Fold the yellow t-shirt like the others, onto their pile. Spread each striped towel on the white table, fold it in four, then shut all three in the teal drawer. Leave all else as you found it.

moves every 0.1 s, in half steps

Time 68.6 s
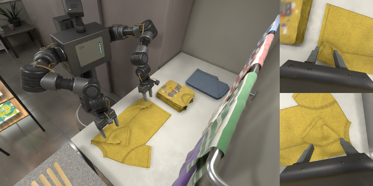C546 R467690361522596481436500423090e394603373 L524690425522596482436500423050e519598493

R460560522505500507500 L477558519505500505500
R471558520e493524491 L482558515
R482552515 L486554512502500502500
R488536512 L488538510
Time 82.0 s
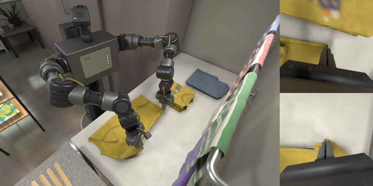C546 R510682337531594485461499408003e428604355 L551697411509599492576488436002e556608472

R466472527499514492500 L491490507497500495500
R465478529499514494500 L491494509495500495500
R465480529497514493500 L491494509495500495500
R463482531497514493500 L490494511495500495500
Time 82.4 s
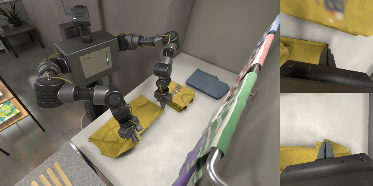C546 R503677343534592481452499412003e420600351 L549696412512599489575484436002e556607475

R461484533497512493500 L488494510497500495500
R459486532497512493500 L489494508497500493500
R459492532497514493500 L489496508497500493500
R461498533499514494500e477486494 L489498508495500495500
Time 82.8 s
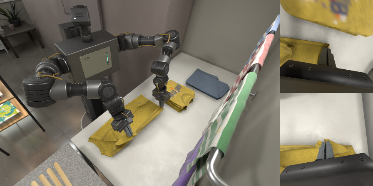C546 R495675349537590475444500417003e413597349 L547695414516598487574479437002e557605476

R461502533499514494500e480486497 L488500510495500495500
R461504533497514493500 L490500511495500495500
R459508532497514491500 L490502511497500495500
R459510532497514491500 L489500508497500495500
